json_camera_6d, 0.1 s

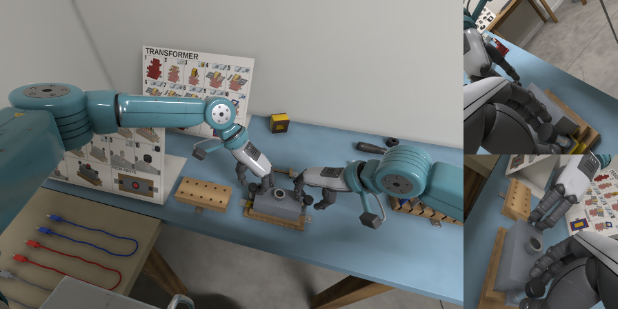R 197 115 536, 1 67 74, -75 -49 45, 28, tips 16 25 124, 25 67 126, 7 68 126. L 55 82 565, -1 67 75, -91 -32 28, 28, tips 15 -25 124, 25 -68 125, 6 -68 125. Base. Head 15 48. Camera 577, 0 -67 -74
{"right": {"position": [0.197, 0.115, 0.536], "rotation": [-0.667, 0.559, -0.492, -0.745, -0.490, 0.453], "gripper": 0.028, "thumb": [0.016, 0.025, 0.124], "index": [0.025, 0.067, 0.126], "middle": [0.007, 0.068, 0.126]}, "left": {"position": [0.055, 0.082, 0.565], "rotation": [-0.425, 0.673, -0.606, -0.905, -0.322, 0.277], "gripper": 0.028, "thumb": [0.015, -0.025, 0.124], "index": [0.025, -0.068, 0.125], "middle": [0.006, -0.068, 0.125]}, "base": [0.000, 0.000, 0.000], "head": [0.263, 0.838]}

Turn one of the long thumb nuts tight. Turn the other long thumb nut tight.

{"right": {"position": [0.197, 0.113, 0.537], "rotation": [-0.368, 0.695, -0.618, -0.930, -0.274, 0.246], "gripper": 0.027, "thumb": [0.016, 0.026, 0.124], "index": [0.024, 0.068, 0.126], "middle": [0.007, 0.068, 0.126]}, "left": {"position": [0.055, 0.083, 0.564], "rotation": [-0.109, 0.741, -0.663, -0.994, -0.082, 0.071], "gripper": 0.028, "thumb": [0.015, -0.026, 0.124], "index": [0.025, -0.068, 0.125], "middle": [0.006, -0.068, 0.125]}, "base": [0.000, 0.000, 0.000], "head": [0.263, 0.838]}
